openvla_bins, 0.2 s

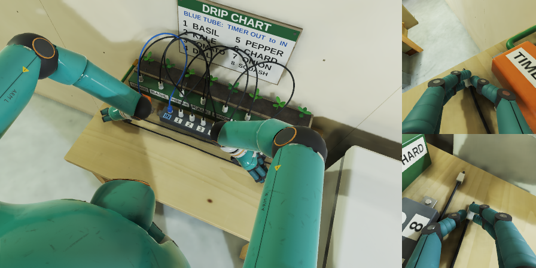R 212 127 881, 64 54 54, 0 71 -71, 6, tips 0 -12 145, 12 8 147, -12 13 147. L -328 -79 971, -63 -1 78, 71 -41 57, 2, tips 0 11 145, 12 -4 145, -12 -12 147. Base. Camera 1567, 3 -48 -88

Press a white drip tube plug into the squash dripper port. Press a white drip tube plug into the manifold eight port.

128 128 128 128 128 128 0 128 144 116 128 116 120 128 115 120 128 128 128 128 128 128 0 128 121 122 128 133 125 128 135 123 128 128 128
